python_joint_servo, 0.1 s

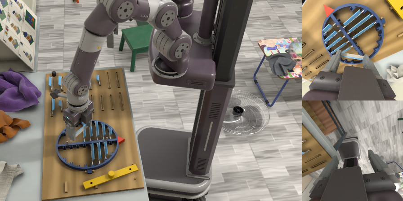R joints -16 21 21 126 0 13 16, 332 -112 89, 0 0 -100, 0 -100 0, 94. L joints 42 26 26 103 7 24 103, 340 425 84, 4 -2 -100, 49 87 0, 69. Torso joints 702. Base. Camera 45 1221 1072, 5 -70 -71, -99 -12 5
right.servo_j([-0.274, 0.364, 0.367, 2.191, 0.001, 0.221, 0.272])
right.gripper.move(0.094)
left.servo_j([0.731, 0.448, 0.460, 1.800, 0.116, 0.417, 1.797])
left.gripper.move(0.069)
torso.move(0.702)
base.move(0.000, 0.000, 0.000)

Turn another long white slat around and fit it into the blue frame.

right.servo_j([-0.274, 0.364, 0.367, 2.190, -0.001, 0.221, 0.276])
left.servo_j([0.805, 0.486, 0.435, 1.765, 0.010, 0.446, 2.269])
left.gripper.move(0.061)
